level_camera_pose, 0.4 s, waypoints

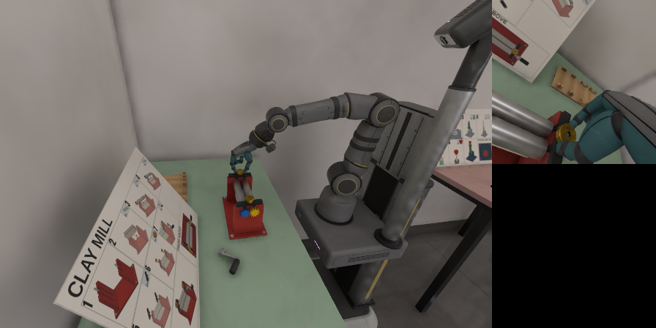R -1 401 682, 0 100 0, -99 0 12, 11, tips 12 22 104, 13 55 105, 5 37 53. Base. Camera 536, 2 48 88, 100 -5 0
R500600421500600500401500512011t500500500i500500500m500500500 B500500500

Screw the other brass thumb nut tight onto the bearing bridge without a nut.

R500600421500600500404500527000t506533485i507467483
